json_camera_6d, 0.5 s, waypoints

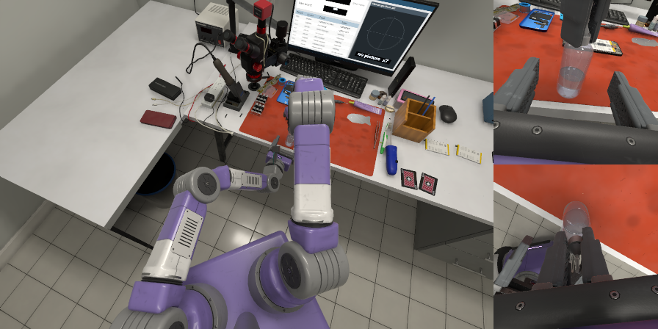R 192 -146 969, 0 48 88, 94 -29 16, 17. L 168 -87 971, 43 -69 58, 90 39 -21, 80. Camera 885, 0 -48 -88
{"right": {"position": [0.192, -0.146, 0.969], "rotation": [-0.332, -0.827, 0.453, 0.943, -0.289, 0.163], "gripper": 0.017}, "left": {"position": [0.168, -0.087, 0.971], "rotation": [0.075, -0.609, -0.790, 0.898, 0.386, -0.212], "gripper": 0.080}}

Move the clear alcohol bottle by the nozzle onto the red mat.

{"right": {"position": [0.193, -0.147, 0.968], "rotation": [-0.323, -0.830, 0.454, 0.946, -0.283, 0.157], "gripper": 0.000}, "left": {"position": [0.168, -0.086, 0.971], "rotation": [0.075, -0.609, -0.790, 0.898, 0.386, -0.212], "gripper": 0.080}}
